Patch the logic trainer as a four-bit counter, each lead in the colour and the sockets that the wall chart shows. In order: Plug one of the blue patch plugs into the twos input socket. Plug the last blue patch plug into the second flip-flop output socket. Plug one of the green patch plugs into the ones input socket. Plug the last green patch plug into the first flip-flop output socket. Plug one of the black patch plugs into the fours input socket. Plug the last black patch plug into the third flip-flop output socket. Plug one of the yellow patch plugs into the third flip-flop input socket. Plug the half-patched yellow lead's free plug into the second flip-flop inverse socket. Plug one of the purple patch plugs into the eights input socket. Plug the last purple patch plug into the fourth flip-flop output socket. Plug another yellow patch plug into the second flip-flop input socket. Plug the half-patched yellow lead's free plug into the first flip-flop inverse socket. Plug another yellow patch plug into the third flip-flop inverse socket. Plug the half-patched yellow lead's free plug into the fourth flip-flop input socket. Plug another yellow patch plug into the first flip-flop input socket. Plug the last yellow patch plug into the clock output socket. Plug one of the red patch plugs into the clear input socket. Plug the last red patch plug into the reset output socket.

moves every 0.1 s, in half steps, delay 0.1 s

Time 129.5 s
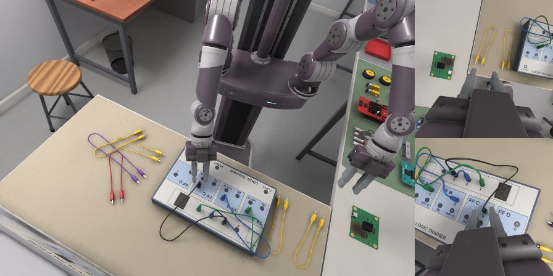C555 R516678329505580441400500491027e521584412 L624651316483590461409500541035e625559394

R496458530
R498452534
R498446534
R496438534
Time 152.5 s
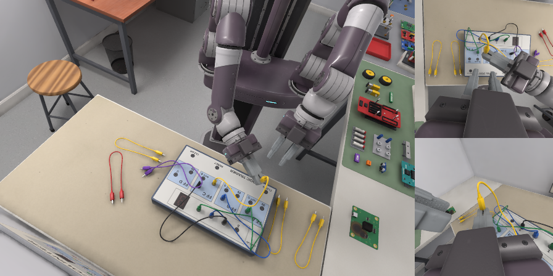C555 R557646315552528419415513449002e526576405 L563634328472590466419496558026e608554404

L484510476498500502500
L478514464
L474516458500500502500
L474514462
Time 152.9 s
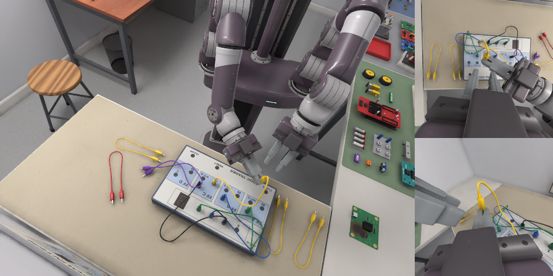C555 R557646316552528419415513449002e526576405 L560636323471589466419496558026e605556399

L476510468
L480504474
L484502478
L490500488
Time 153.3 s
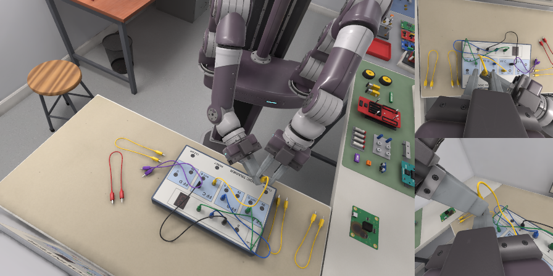C555 R557646315552528419415513449002e526576405 L554639315471590467419495558026e601561391

hold
L500498502
hold
L500498502500500500474
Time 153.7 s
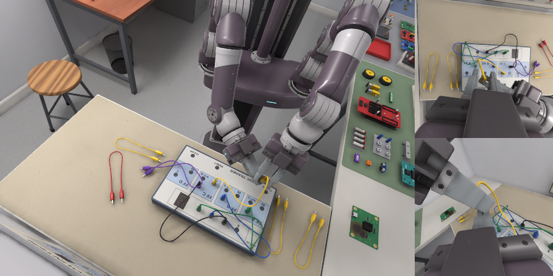C555 R557646315552528419415513449002e526576405 L553639313471589466419495558026e600562390

hold
hold
L502498502
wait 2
R500498502500500500532
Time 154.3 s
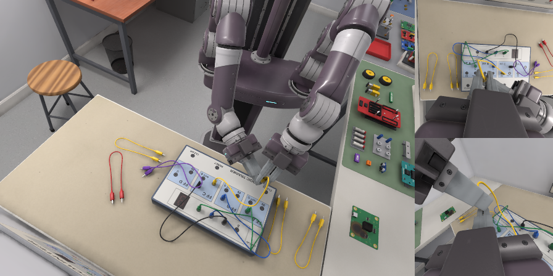C555 R557646315552528419415513449002e526576405 L553639313470589466419495558012e600562390

hold
hold
hold
R496498512504500502500
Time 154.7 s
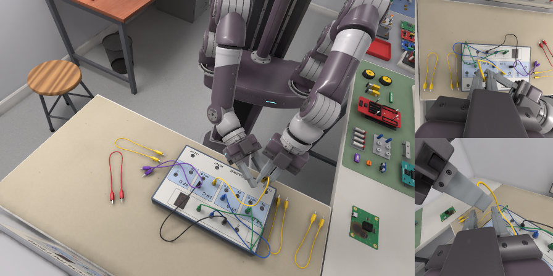C555 R557646315552528419415513449034e526576405 L553639313471589466419495558012e600562390

R486498526510500506500
R472496534516502510500
R456496536520504512500
R434498536524506512500 L498504510498502502500
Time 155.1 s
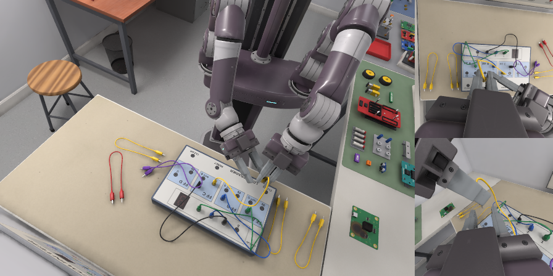C555 R554646320550535421414513451034e525572409 L553639313470589466419495558012e600562390

R410500534530510514500 L492512522494506504500
R392502534532514518500 L486522538490514504500
R384506536532512524500 L478534556486520506500
R384512536530504532500 L476544562486522508500
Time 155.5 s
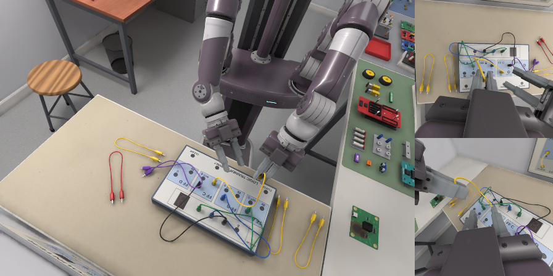C555 R535646327540556427409513459034e521564416 L551642317467587464422496562012e600561392

R382522534528494542500 L476552560486520508500
R384532532526478552500 L482554546488516506500
R388542532526460558500 L488554528492510502500
R390548532528448560500 L492556512496506502500
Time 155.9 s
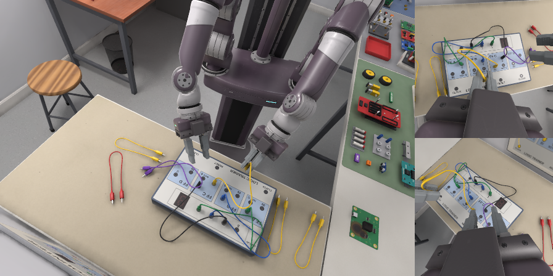C555 R510651334523578443411494455034e515560416 L546653329457581461432499573012e600562396

R390552532532440560500 L492560502
R388552534536436556500 L492558496
R388550536538432550500 L490548492
R390550536542430544500 L486542488
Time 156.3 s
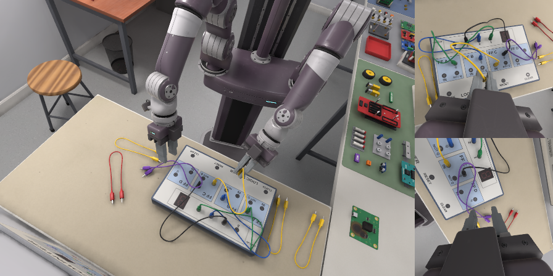C555 R487662341505595469446477419034e507565408 L544666330455580461434500575012e598572394

R394552534544434540500 L482534486
R416556526536448530500 L482528486
R450566518522470518500 L486524486
R478562510510486508500 L490516490
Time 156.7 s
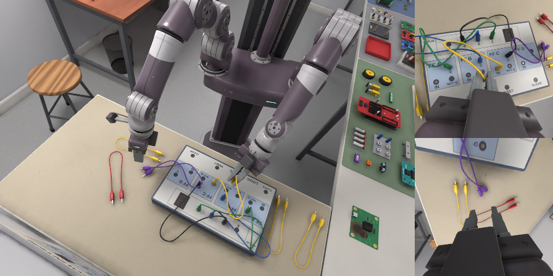C555 R465674347487599496494495400034e499575398 L540675326455580461434500575012e594580390

R496548504504494504500
R502530502
hold
R502500502
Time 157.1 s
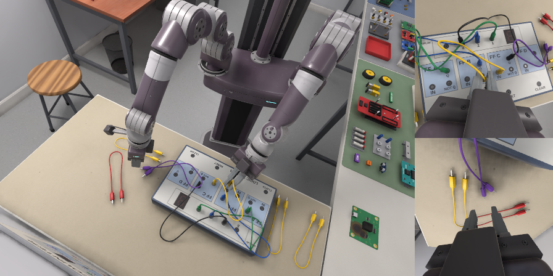C555 R461685348483599500500500400034e496582393 L538677325455580461434500575012e593582389

hold
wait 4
L504498502
hold
hold
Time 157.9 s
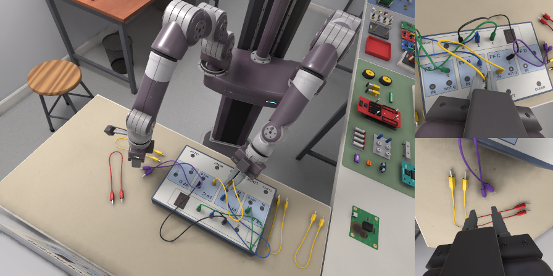C555 R461685348483599500500500400034e496582393 L538677325455580461434500575012e593582389

hold
L500506500
L498512496
L496512494
L494508494
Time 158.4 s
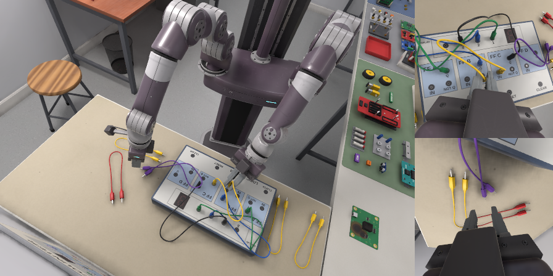C555 R462685348483599500500500400034e496582393 L538678325455580461434500575012e592584388

L494506494
R502498502 L496506496
L500510500
L504518502
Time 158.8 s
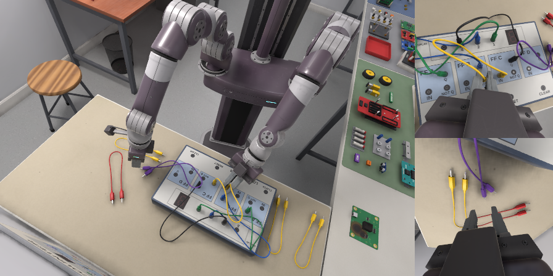C555 R461685348483599500500500400034e496582393 L536680323455580461434500575012e591585386

L504518502
hold
hold
hold
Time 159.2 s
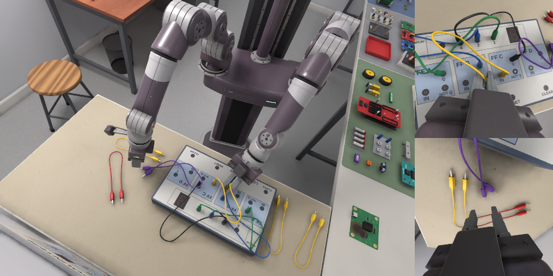C555 R461685348483599500500500400034e496582393 L536682323455580461434499575012e591588387

hold
L500514500
L500524498
L500524498
L500522498
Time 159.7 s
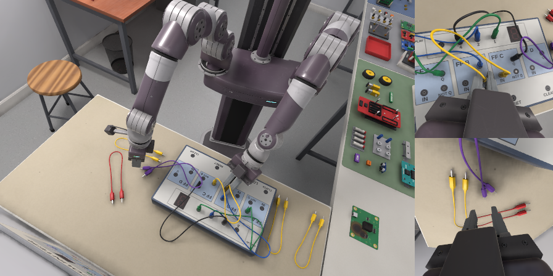C555 R462685348483599500500500400034e496582393 L536684323455580461434500575012e591589386

hold
hold
hold
hold
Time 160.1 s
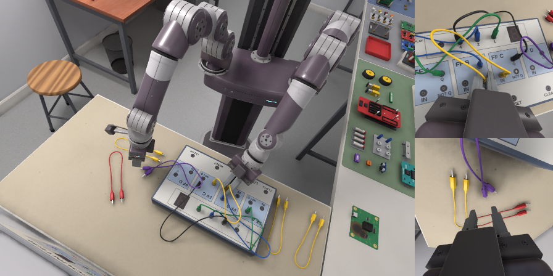C555 R462685348483599500500500400034e496582393 L536684323454579460434500575012e591590387

L502510500
L502500502
L502498502
hold
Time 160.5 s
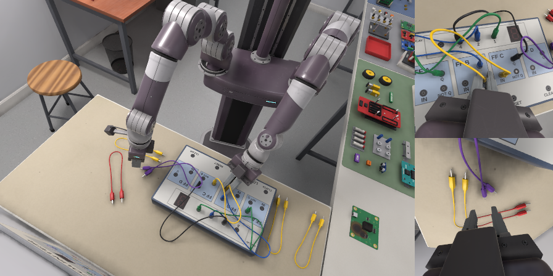C555 R461686348483599500500500400034e496582393 L536684323455580461434500575011e591589387

hold
hold
R502514498500500490485 L502498502500500500513
R502530494500500480500
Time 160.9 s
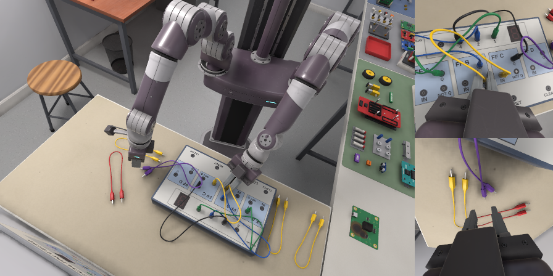C555 R461685348483599500500500400034e496582393 L536684323455580461434500575011e591589387

R500538494500502480500
R500540496500502482500 L504496502
R502534498498500488500 L510486508
R502528500498500494500 L516474514
